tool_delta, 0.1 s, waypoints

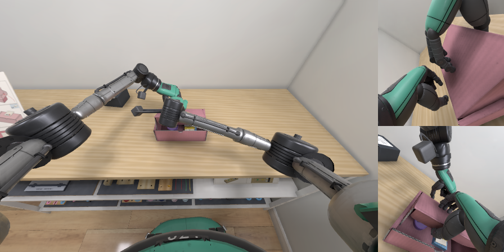R -61 381 402, -1 96 28, 2 -28 96, 57, tips 14 9 125, 21 79 125, 4 81 125, -12 78 122, -27 77 109. L -66 413 503, 14 98 14, -99 14 0, 17, tips 15 -25 124, 15 -69 126, 6 -43 74, -10 -40 66, -22 -39 60. Base. Head -4 43. Camera 485, 0 74 67, 100 -1 0

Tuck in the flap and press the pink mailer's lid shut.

R500499503501500500485t501506500i500495500m500497500r500499500l500500500 L499500500500500500499t501499500i500500500m500500499r500500500l501500500 B500500500 E505499
